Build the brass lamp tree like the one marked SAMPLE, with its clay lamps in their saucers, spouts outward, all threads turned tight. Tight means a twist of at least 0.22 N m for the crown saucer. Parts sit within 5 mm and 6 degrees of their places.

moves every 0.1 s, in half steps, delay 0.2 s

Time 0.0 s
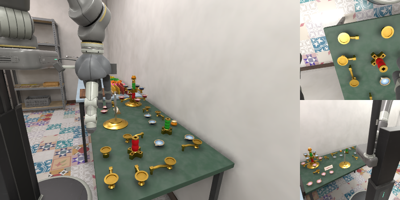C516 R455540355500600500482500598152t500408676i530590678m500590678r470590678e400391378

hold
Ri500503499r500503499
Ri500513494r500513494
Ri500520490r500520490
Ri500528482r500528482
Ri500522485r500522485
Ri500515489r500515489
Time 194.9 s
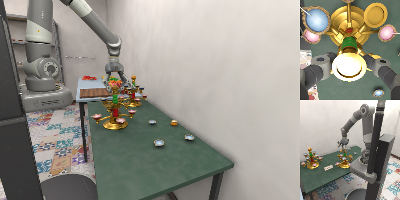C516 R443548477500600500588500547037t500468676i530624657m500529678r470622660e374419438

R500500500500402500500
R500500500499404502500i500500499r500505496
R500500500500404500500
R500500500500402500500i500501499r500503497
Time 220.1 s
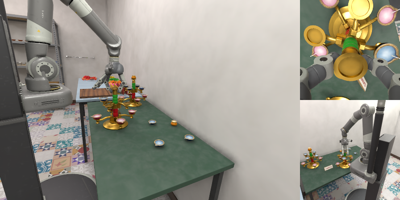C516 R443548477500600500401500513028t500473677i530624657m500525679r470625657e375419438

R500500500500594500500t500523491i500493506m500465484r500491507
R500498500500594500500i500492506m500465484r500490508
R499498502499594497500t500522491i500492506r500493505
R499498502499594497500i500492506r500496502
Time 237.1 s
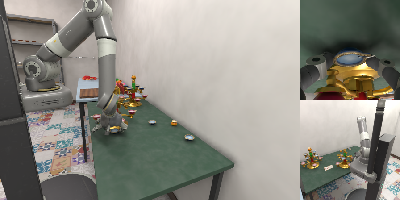C516 R447603444497582557401492506051t500462675i530618663m500536678r470616664e437451427

R498486459i500492505r500492505
R498480454i500492505r500492505
R499476457r500492505
R499478466i500493504m500489498r500492505
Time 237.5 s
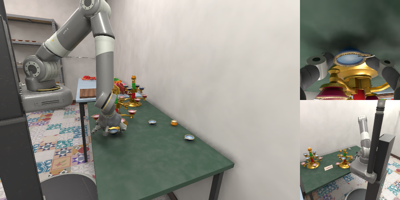C516 R447600437497582557401492507051t500462676i530608670m500536678r470607670e436449424

R499486479
R499494493
Ri500497501
R500500500
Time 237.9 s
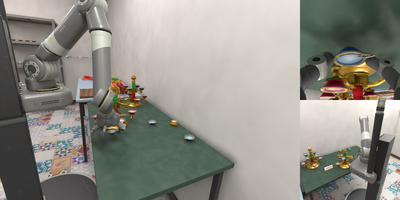C516 R447596431497582557401492507050t500462676i530601674m500536678r470599675e433447422

R500498500i500497501
R498478499500494500500i500496501
R495450497500484500500
R491422500501472498500e443450516
R493398505501458498500e427442521
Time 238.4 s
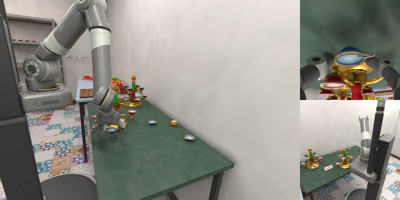C516 R447593431495582557400492503050t500462676i530596676m500536678r470598675e431445422

R493392519500450500500e425444529
R491398536502448501500
R489414553502450501500
R485430564502454501500
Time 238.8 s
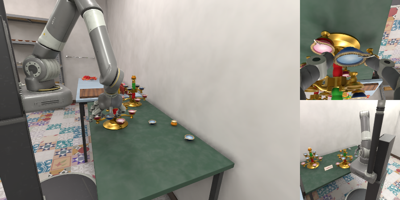C516 R445571433479583552404493472050t500462676i530595676m500536678r470598675e416433427

R480456571502460501500
R474480574502464501500
R476496564502474501500
R481504551502484501500
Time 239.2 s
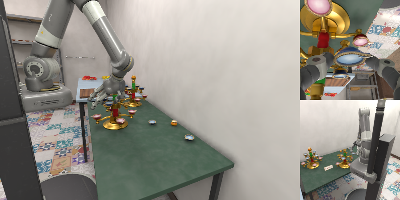C516 R440558447463582543418494443050t500462676i530595676m500536678r470598675e405426433

R487504529502490501500
hold
hold
hold
